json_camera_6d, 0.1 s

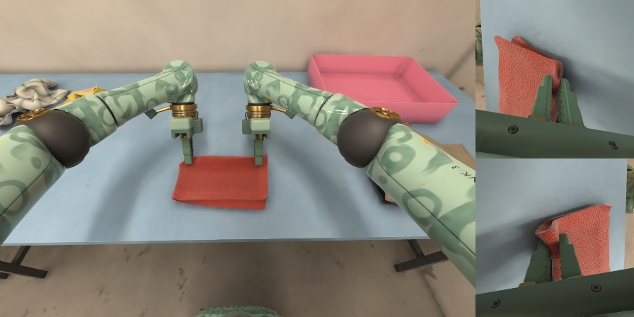R 59 3 566, 2 94 33, 1 33 -94, 13. L -139 0 567, 2 94 33, 0 -33 94, 9. Base. Head 0 52. Camera 484, 0 -62 -79
{"right": {"position": [0.059, 0.003, 0.566], "rotation": [1.000, -0.020, 0.003, 0.010, 0.334, -0.942], "gripper": 0.013}, "left": {"position": [-0.139, 0.000, 0.567], "rotation": [-1.000, 0.017, 0.002, -0.004, -0.335, 0.942], "gripper": 0.009}, "base": [0.000, 0.000, 0.000], "head": [-0.002, 0.906]}

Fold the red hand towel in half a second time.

{"right": {"position": [0.059, -0.005, 0.584], "rotation": [0.999, -0.033, 0.001, 0.013, 0.366, -0.931], "gripper": 0.009}, "left": {"position": [-0.140, -0.007, 0.585], "rotation": [-1.000, 0.012, -0.004, -0.008, -0.367, 0.930], "gripper": 0.006}, "base": [0.000, 0.000, 0.000], "head": [-0.002, 0.904]}
